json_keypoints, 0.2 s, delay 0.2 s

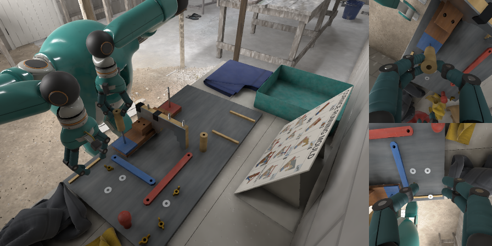R 431 -310 192, -1 0 -100, -2 -100 0, 41, tips 0 -30 146, 12 28 146, -12 28 146. L 328 -130 194, 0 -2 -100, 86 50 -1, 16, tips 0 16 145, 12 -17 146, -12 -17 146. Base. Camera 871 -473 686, -45 59 -67, 81 59 -2
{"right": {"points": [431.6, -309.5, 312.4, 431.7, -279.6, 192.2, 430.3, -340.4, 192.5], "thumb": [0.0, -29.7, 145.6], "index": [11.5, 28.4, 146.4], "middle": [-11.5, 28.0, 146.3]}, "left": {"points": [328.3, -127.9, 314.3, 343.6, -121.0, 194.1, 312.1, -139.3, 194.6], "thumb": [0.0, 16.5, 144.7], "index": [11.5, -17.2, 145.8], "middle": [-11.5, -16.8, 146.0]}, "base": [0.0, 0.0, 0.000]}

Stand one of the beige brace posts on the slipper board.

{"right": {"points": [431.6, -309.5, 312.4, 431.7, -279.7, 192.3, 430.2, -340.1, 192.5], "thumb": [0.0, -29.7, 145.7], "index": [11.5, 28.5, 146.3], "middle": [-11.5, 27.9, 146.2]}, "left": {"points": [328.4, -126.9, 267.1, 337.2, -124.0, 147.0, 318.9, -134.6, 147.2], "thumb": [0.0, 1.2, 138.5], "index": [11.5, -2.9, 140.4], "middle": [-11.5, -4.8, 141.8]}}
